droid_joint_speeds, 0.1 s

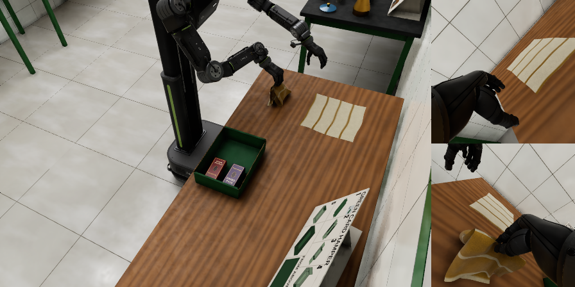R joints 32 10 -76 88 -13 -79 83, 472 40 916, 17 -1 -99, 98 -9 17, 0, tips 13 30 106, 18 42 105, 3 42 106, -11 38 102, -23 40 92. L joints 29 35 -42 80 28 -41 24, 601 227 932, 13 -3 -99, -97 18 -14, 62, tips 12 -2 105, 18 -77 105, 3 -77 105, -11 -77 102, -23 -76 91. Torso joints 906. Base. Camera 902 -1317 2075, -35 56 -75, 89 46 -7

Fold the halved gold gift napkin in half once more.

[-0.19, 0.01, 0.27, 0.23, -0.25, -0.08, -0.21, 1.00, 0.000, 0.000, 0.000, 0.000, 0.000, 0.000, 0.000, 0.000, 0.000, 0.000, 0.000, 0.000, 0.000, 0.000, 0.000, 0.00, 0.00, 0.00, 0.01, 0.00, -0.01, 0.00, 0.23, 0.000, 0.000, 0.000, 0.000, 0.000, 0.000, 0.000, 0.000, 0.000, 0.000, 0.000, 0.000, 0.000, 0.000, 0.000, -0.002, 0.000, 0.000, 0.00]
